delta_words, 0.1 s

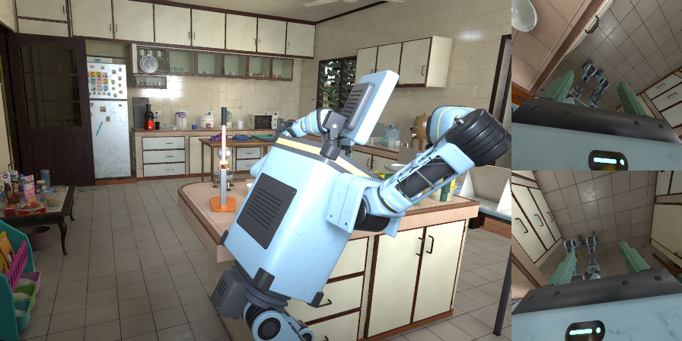R 558 281 1027, 0 100 1, 41 1 -91, 79. L 366 282 1448, -1 100 0, 82 1 -57, 81. Base. Camera 603, 1 21 98, 100 -3 0

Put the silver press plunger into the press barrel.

R right 0 L down 1 away 4 ccw 1 B500500500
